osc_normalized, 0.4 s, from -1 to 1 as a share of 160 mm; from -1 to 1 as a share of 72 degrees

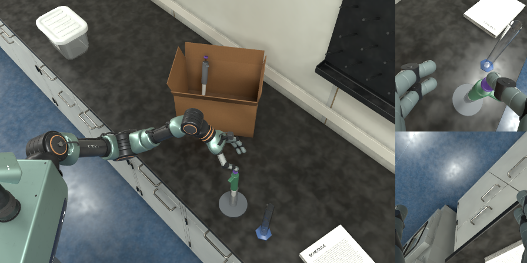R 658 -237 263, 0 0 -100, 0 100 0, 126, tips 0 -75 146, 12 74 147, -12 74 147. L 674 347 312, 68 -19 -71, -26 -97 1, 60, tips 0 39 145, 12 -38 147, -12 -38 147. Camera 606 -417 1594, -5 57 -82, 100 4 -4

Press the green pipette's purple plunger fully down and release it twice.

[0.000, 0.000, 0.000, 0.000, 0.000, 0.000, -1.00, 0.000, 0.000, 0.000, 0.000, 0.000, 0.000, 0.000, 0.000, 0.000, -0.291, 0.077, 0.350, 0.000, 0.000, 0.000, 0.04, 0.000, 0.000, 0.000, 0.000, 0.000, 0.000, 0.000, 0.000, 0.000]
